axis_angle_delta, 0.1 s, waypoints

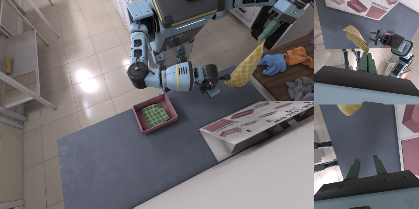R 519 -51 111, -2 27 -96, 100 1 -2, 40. L 504 122 402, 1 -42 -91, -6 -91 41, 2. Base. Camera 807 -440 819, -44 13 -89, 39 92 -6

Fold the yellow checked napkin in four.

right position: -0.1 0.1 0.2; rotation: 0.97 -0.07 -0.22 1.4
left position: 0.1 0.0 0.0; rotation: 0.07 -0.44 -0.90 4.0; gripper: 0.2
base: 0.0 -0.1 0.0
